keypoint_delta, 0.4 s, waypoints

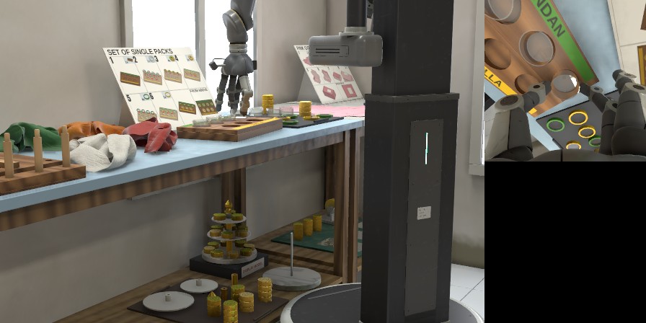R -14 206 2235, 0 100 0, -43 0 90, 49, tips 0 -38 176, 30 94 177, 0 35 178, -30 94 177. Base. Camera 277, 0 17 99, 100 1 0

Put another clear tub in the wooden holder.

R501510500493501513505500488t500511498i500500500m500484496r500500500 B500500500
